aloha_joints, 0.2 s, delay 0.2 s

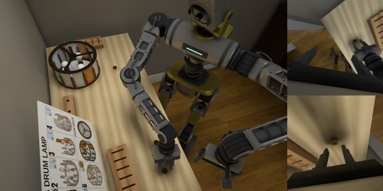R joints 73 -5 -95 64 -114 60 30, 499 134 53, 26 26 -93, -70 71 0, 42. L joints 122 51 -124 97 -71 81 -134, 460 280 243, 0 0 -100, 13 -99 0, 110. Torso joints 460. Base. Camera 785 169 969, -50 -30 -81, -56 83 4
[2.135, 0.893, -2.157, 1.694, -1.240, 1.405, -2.335, 1.00, 1.274, -0.079, -1.664, 1.114, -1.998, 1.045, 0.519, 0.38, 0.460, 0.000, 0.000, 0.000]

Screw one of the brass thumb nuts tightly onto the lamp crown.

[2.135, 0.893, -2.157, 1.694, -1.240, 1.405, -2.335, 1.00, 1.215, -0.099, -1.694, 1.050, -2.034, 0.978, 0.505, 0.38, 0.460, 0.000, 0.000, 0.000]
